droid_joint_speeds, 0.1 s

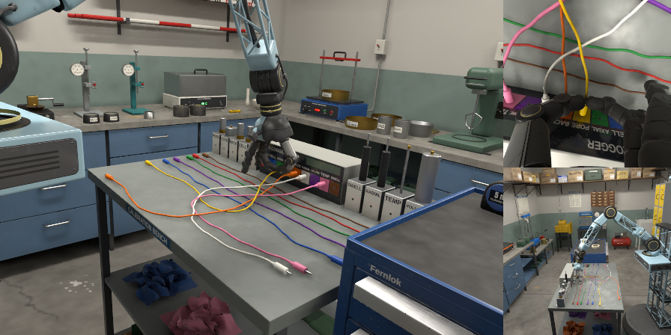R joints 10 48 12 99 -30 28 -65, 793 -45 896, 16 -9 -98, 5 100 -8, 0, tips 0 -15 159, 30 106 171, 0 8 160, -30 105 171. Torso joints 575. Base. Camera -106 -686 1242, 74 61 -29, 65 -76 6

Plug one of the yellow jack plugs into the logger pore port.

[0.00, 0.02, 0.01, -0.05, 0.01, 0.03, -0.01, 1.00, 0.000, 0.000, 0.000, 0.000, 0.000, 0.000, 0.000, 0.000, 0.000, 0.000, -0.017, 0.004, 0.000, -0.003, 0.000, 0.00]
